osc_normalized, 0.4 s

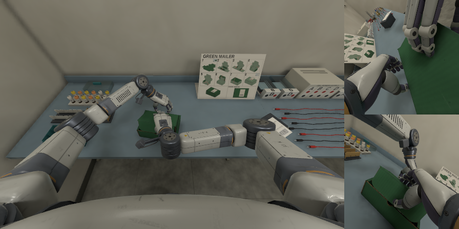R 464 76 116, 39 21 -89, 89 14 43, 58, tips 16 12 125, 21 85 125, 4 85 125, -12 83 122, -27 82 109. L 593 58 68, 0 0 -100, 10 99 0, 50, tips 14 -15 124, 21 -79 125, 4 -80 125, -13 -80 122, -27 -82 109. Base. Head 0 52. Camera 125 0 636, 62 0 -79, 0 -100 0

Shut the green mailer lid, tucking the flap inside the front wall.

[0.040, 0.005, 0.014, -0.009, 0.008, 0.007, -0.20, 0.007, -0.013, 0.001, 0.003, 0.030, 0.000, 0.000, 0.004, -0.005, 0.000, 0.000, 0.000, 0.000, 0.000, 0.000, 0.000, 0.000, 0.000, 0.000, 0.000, 0.000, -0.04, 0.000, 0.000, 0.000, 0.000, 0.000, 0.000, 0.000, 0.000, 0.000, 0.000, 0.000, 0.000, 0.000, 0.000, 0.000, 0.000, 0.000, 0.000, 0.000, 0.000]
